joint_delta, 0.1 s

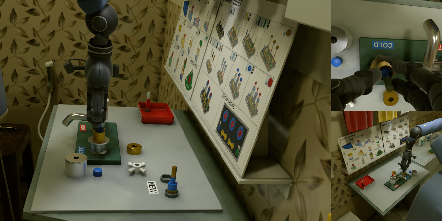R joints 125 38 -106 132 -68 26 80, 540 -92 121, -5 13 -99, -28 95 14, 13, tips 0 -19 177, 15 17 178, -15 17 178. Torso joints 506. Camera 816 -1072 510, -9 94 -33, 99 13 10

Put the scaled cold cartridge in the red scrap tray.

R497501499502501495501491t500505500i500494500m500494500
